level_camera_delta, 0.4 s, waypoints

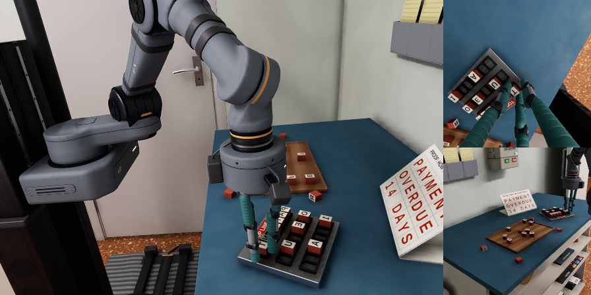R 32 385 438, 1 100 0, -49 1 -87, 26. Base. Camera 424, -4 39 92, 100 9 0

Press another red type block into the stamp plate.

R500498500500500501474 B500500500
